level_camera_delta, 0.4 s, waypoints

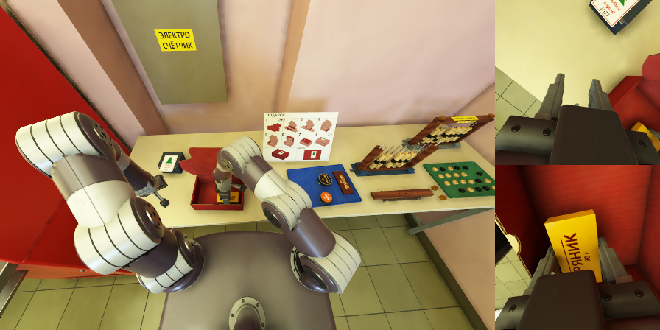R -105 804 367, 0 100 0, 0 0 100, 57. L -395 655 344, -26 88 39, 83 0 56, 38. Base. Head 0 54. Camera 850, 0 81 58, 100 0 0

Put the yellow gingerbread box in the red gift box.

R500527500501500500518 L500500500500500500500 B500500500
